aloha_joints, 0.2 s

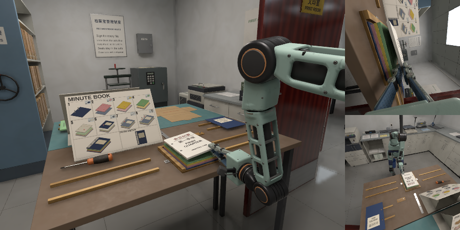R joints -24 72 -9 116 10 -98 94, 634 139 64, 98 20 2, -4 9 100, 7. Torso joints 403. Base. Camera -51 425 411, 95 -17 -27, -19 -98 -3
[-0.416, 1.259, -0.158, 2.028, 0.170, -1.704, 1.647, 0.05, 0.403, 0.000, 0.000, 0.000]

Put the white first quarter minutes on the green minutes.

[-0.415, 1.263, -0.153, 2.018, 0.181, -1.703, 1.645, 0.00, 0.403, 0.000, 0.000, 0.000]
